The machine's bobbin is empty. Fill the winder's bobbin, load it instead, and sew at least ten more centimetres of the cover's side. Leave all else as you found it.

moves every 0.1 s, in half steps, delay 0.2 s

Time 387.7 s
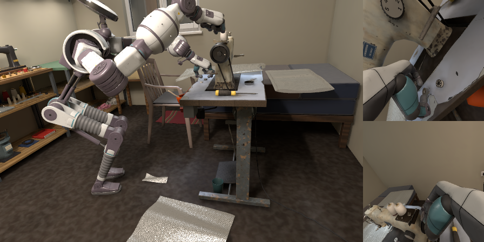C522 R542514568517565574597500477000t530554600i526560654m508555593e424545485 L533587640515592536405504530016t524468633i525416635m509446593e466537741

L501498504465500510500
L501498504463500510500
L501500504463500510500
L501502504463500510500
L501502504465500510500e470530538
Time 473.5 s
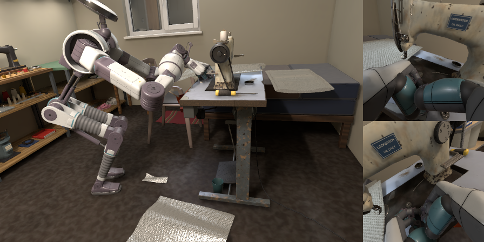C522 R535585641547567557551533420000t530555600i526560654m508555593e458582533 L537591642524574437406501465008t525462634i526424635m509444578e434598751

hold
R501522502
R501516502i497515503 Lt500493497i501509496
R501508502i497515503 Lt500496499i501506498
R501500502e506492501
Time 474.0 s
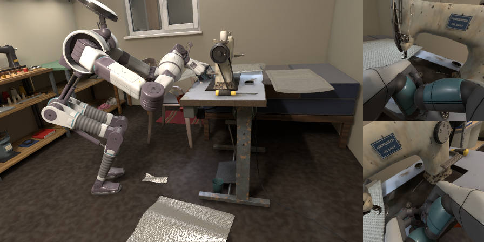C522 R535585641547567557551533420000t530555600i526560654m508555593e458582533 L537591642524574437406501465007t525462633i526424635m509444578e434598751

R502496500 Lt500496499i501505498
R505496497i497513502
R506496493 Lt500495498i501506497
R509500490t500499500i498509501 Lt500494498i501507497
R511502488 Lt500493497
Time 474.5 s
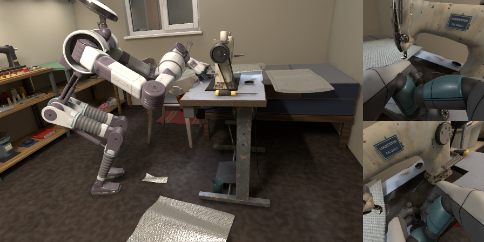C522 R535584641546568557551533420000t530556599i525565655m508555593e459581534 L537591642524574437406501465008t525463634i527424635m509444578e434598751

R508504492i499503500 Lt500496499i501505498
Ri499502500 Lt500495498
Ri501495499 Lt500496499
Ri501496499 Lt500495498i501506497
Ri501496499 Lt500496499i501505498
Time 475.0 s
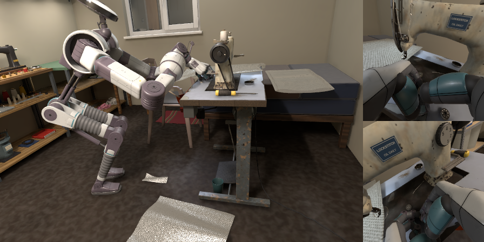C522 R537584639546568557550533420000t530555600i525564655m508555593e458580533 L537591642524574438406501465008t525463633i527424635m509444578e434598751

hold
Lt500495498
R500502500 Lt500493498i501507497
R500506500 Lt500492497i501508496
R500508500 Lt500491497i501509496
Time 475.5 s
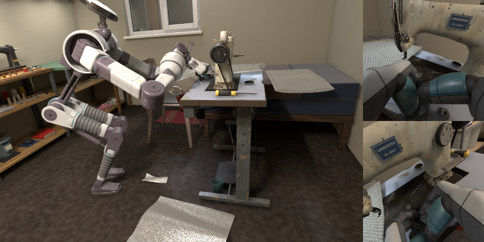C522 R537584640546568557550533420000t530555600i526561654m508555593e458580533 L537591642524574438406501465008t525463633i527424635m509444578e434598751

Lt501490496i502509496
Lt501489496i502510495
hold
Ri500499500
Li502510496
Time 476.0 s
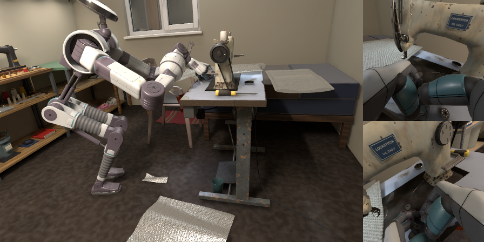C522 R537585639546568557550533420000t530555600i526560654m508555593e458581532 L537591642524574438406501465007t525462633i527424634m509444578e434598751

hold
R502502500i499499499
Ri499498499
Ri499500500 Lt501491497
R500500500i499502501 Lt501492497i501509496
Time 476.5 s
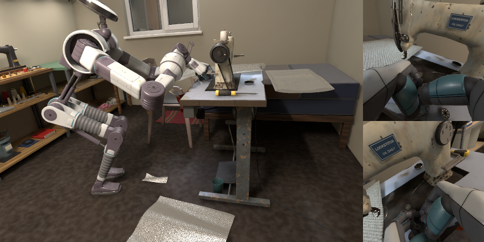C522 R537585639546568557550533420000t530555600i526559653m508555593e458581532 L537591642524574438406501465007t525462633i527424635m509444578e434598751

Ri499501500 Lt501491497
Ri500499500 Lt500494498i500506497
Ri500498499 Lt500496499i500504498
R502500499i500497499 Lt500495499i501505498
Ri500498500 Lt500494498i501506497
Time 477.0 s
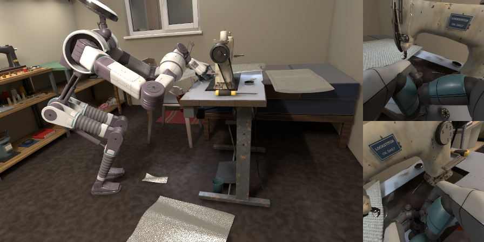C522 R537585639546568557550533420000t530555600i526558653m508555593e458581532 L537591642524574438406501465008t525463633i526424635m509444578e434598751

Ri500502501 Lt500492498i501508497
Lt501491497
Lt501490497i502509496
Lt501490496i502510495
hold
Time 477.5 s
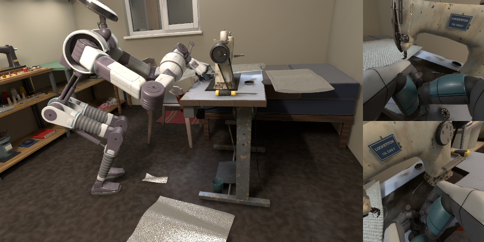C522 R537585639546568557550533420000t529555600i526560654m508555593e458581532 L537591642524574438406501465007t525462633i527424635m509444578e434598751

Lt501491497
R502502499 Li501509496
hold
Lt501490497i502510496
R500500500
